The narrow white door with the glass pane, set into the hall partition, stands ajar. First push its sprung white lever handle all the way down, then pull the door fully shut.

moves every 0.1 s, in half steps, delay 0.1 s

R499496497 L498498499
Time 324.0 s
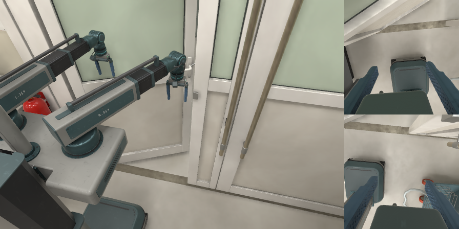C545 R503695474501600500597499477080e486632454 L395694535500600500597500477080e383632511

R501496491500502500500 L504496500503502502500
R505496482500506500500 L513496506509508508500
R509496470500512500500 L523494512515512514500
R513496461500516500500 L533492519519516519500
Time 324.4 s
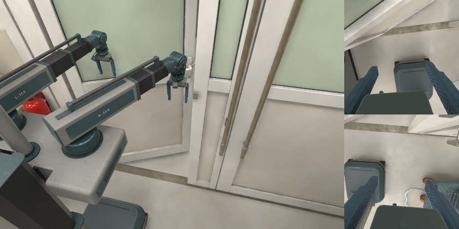C545 R504694471500600500597500474080e486632453 L397694536496600505596505473080e386632510

R517498459501518498500 L538488522522518521500
R519496462504518498500 L542482524525520521500
R524496466506518494500 L542478524525520521500
R529496469508518491500 L543476525523520520500
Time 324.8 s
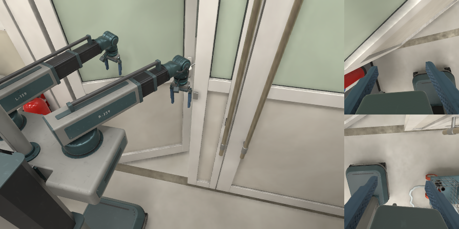C545 R510694462502600503592499460080e489632443 L407691542481595525588528462080e404632505

R534496472509520489500 L545472526524520518500
R537494476510520488500 L546468525526520519495
R538492477511518486500 L548464526526520519500
R539490475511518486500 L551460528526520519476
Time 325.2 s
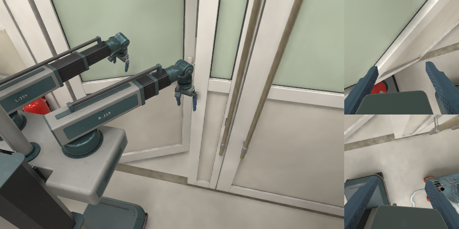C545 R518694457512599509584495447080e490632435 L418685548473585546576547456079e417632500

R539490475513518487500 L552458526526518519500
R539488473513518487500 L555454526524518518500
R536488470510518488500 L558452525526520519500
R530488467509518489500 L559448523526520519500
